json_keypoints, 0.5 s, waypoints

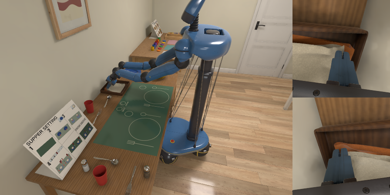R 801 -68 812, 50 0 -86, -86 0 -50, 3. L 800 80 812, 50 0 -86, 86 1 50, 2. Base. Camera 21 1452 1719, 22 -80 -56, -97 -26 -1
{"right": {"points": [740.6, -68.8, 915.6, 810.8, -68.4, 817.6, 791.2, -68.4, 806.2]}, "left": {"points": [739.9, 80.3, 915.8, 809.8, 80.1, 817.7, 790.9, 80.0, 806.7]}, "base": [0.0, 0.0, 0.000]}

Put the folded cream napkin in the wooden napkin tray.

{"right": {"points": [750.7, -68.3, 909.1, 821.9, -68.0, 811.7, 800.4, -68.1, 799.2]}, "left": {"points": [750.3, 79.2, 909.7, 819.3, 79.9, 811.0, 802.0, 79.9, 801.0]}, "base": [0.2, 0.0, 0.000]}
